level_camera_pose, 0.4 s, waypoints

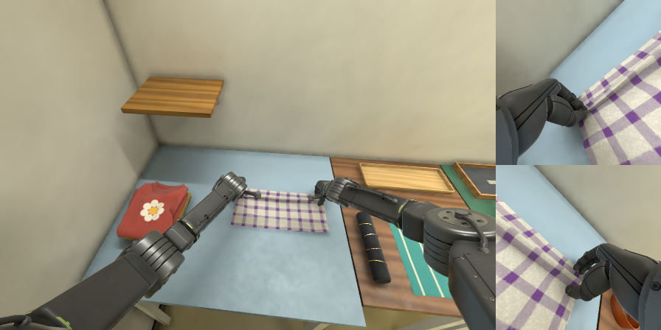R 266 690 490, 0 100 2, 7 -2 100, 30, tips 13 18 104, 18 60 106, 3 61 105, -11 61 102, -24 63 92. L -27 691 509, 0 100 2, -7 2 -100, 0, tips 13 -35 104, 18 -43 106, 4 -40 105, -11 -38 102, -23 -40 92. Base. Camera 706, 0 72 69, 100 0 0
R566672372500600502507498600030t500500500i500500500m500500500r500500500l500500500 L493673377500600502493502400000t500500500i500500500m500500500r500500500l500500500 B500500500

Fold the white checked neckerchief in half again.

R566672373500600502507498600017t500506500i500491500m500493500r500493500l500492500 Lt507462474i496525486m500512493r500499500 B501500500
